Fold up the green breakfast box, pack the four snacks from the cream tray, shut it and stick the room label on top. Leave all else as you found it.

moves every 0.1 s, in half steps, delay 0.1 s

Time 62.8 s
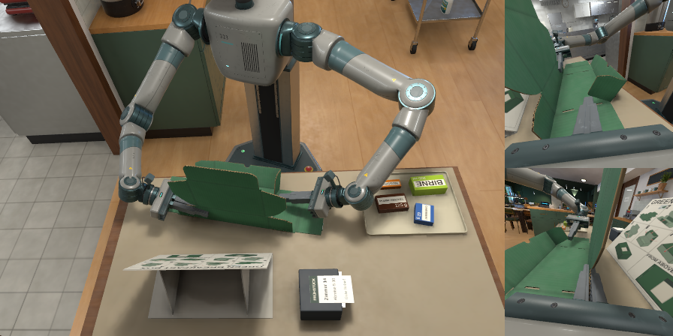C551 R437774423593529479477503403003e363754522 L497774433413540528531500595000e603710476

L549494365498472500500
L529498368498476498500
L484502395498474498500
L439506430500470500500
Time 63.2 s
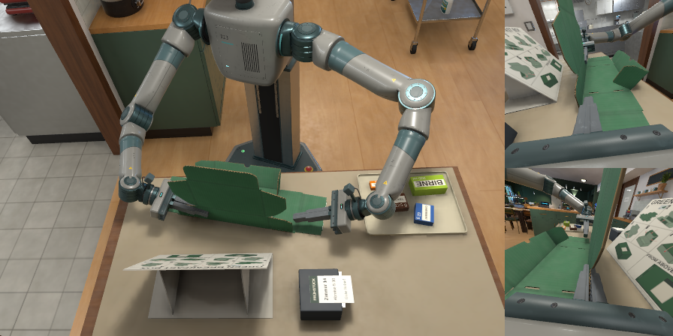C551 R437774423593529479477503403003e363755522 L506773414410540514515500599000e601711474

L430508476500470500500
L442506519500476500500
L459506567500486500500e538492535
L483502591e552488551
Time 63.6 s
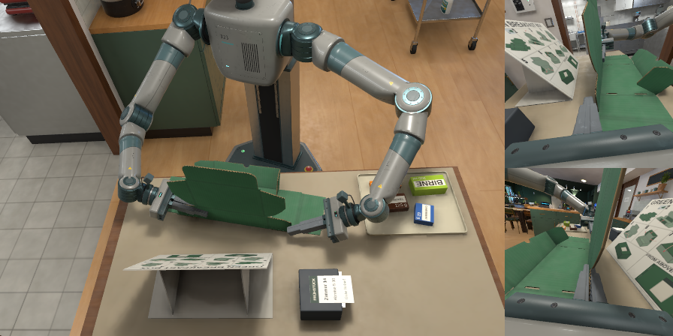C551 R437774423593529479477503403003e363755523 L499775404409540499499500600000e599712472

L477498606e543490542
L451498602
L419498579500500500500
L396498546
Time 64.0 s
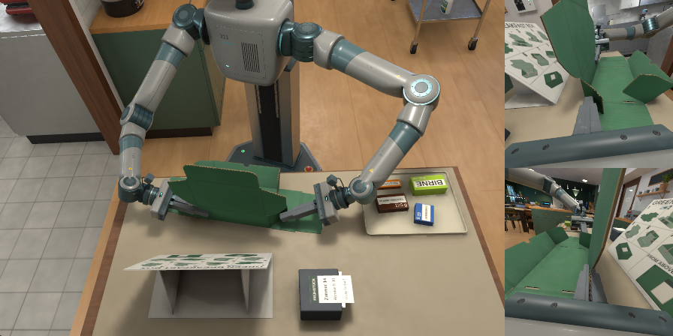C551 R437774424593529480478503403003e363754522 L496775416409541495495500600000e606710479

L389498502
L396498469
L426496465
L463496481
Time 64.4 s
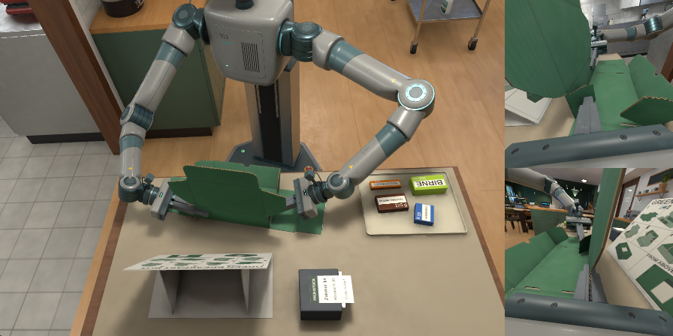C551 R437774424593529479477503403003e363754522 L480775422409541495494500600000e600711473

L512496514
L549496541498500500500
L582496547498506498500e554490549
L603492539499516496500e552484549
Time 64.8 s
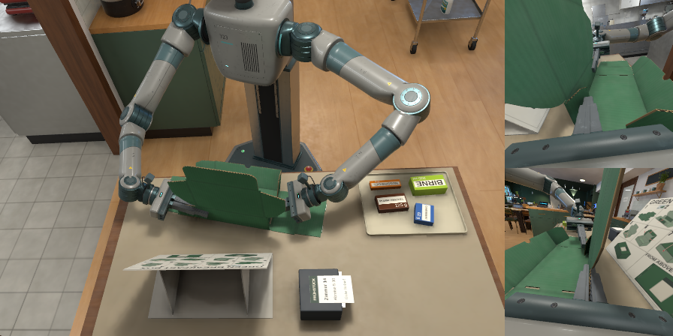C551 R437774423593529478476504403003e363755523 L475775420409541495495500600000e599711472

L611486528499532492500e531480530
L618480521498544488500e514478512
L623474510496546484500
L625470500493540481500
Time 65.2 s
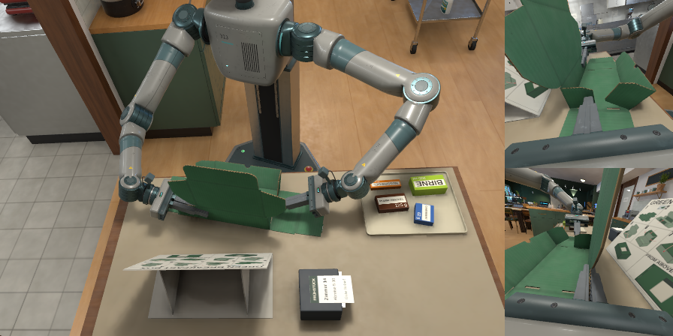C551 R437774423593529478476503403003e363755523 L491774426410543504505501600000e606708479

L624466490489528477500
L617466483487518478500
L585472485489510483500
L547484491
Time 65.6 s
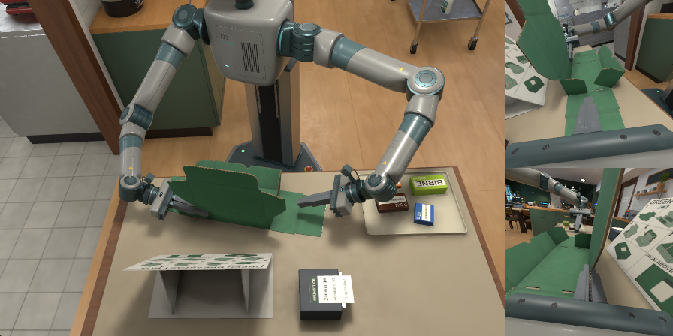C551 R437774423593529478476503403003e363755523 L513769425418554520526504596000e609705482

hold
hold
L500496502
hold
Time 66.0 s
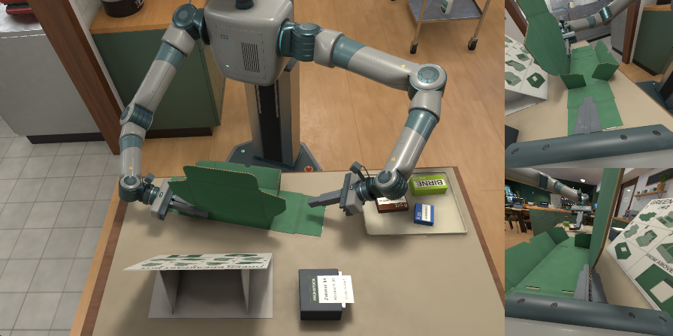C551 R437774423593529478476503403003e363755523 L519767424420557520528506596000e610704483

hold
hold
L498496502
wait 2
R497496505497500492500 L536498495493502497500
R495492505496500486500 L573502485489506494500
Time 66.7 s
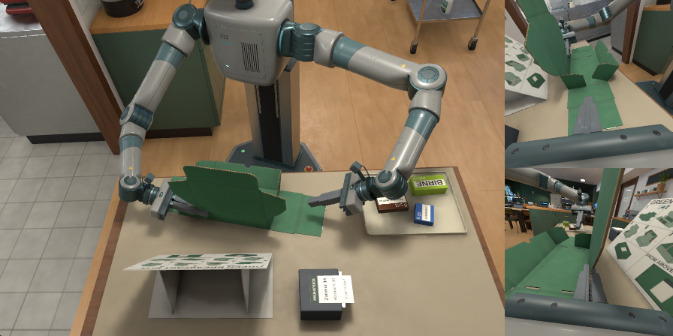C551 R437774423593529478476503403003e363755523 L519767424421557520528506596000e610704483

R493488505495500482500 L604508478484508490500
R493484505495500481500 L604520479484510490500
R491482505495500479500 L575550485487508492500
R491484505495500479500 L532574495e487510482
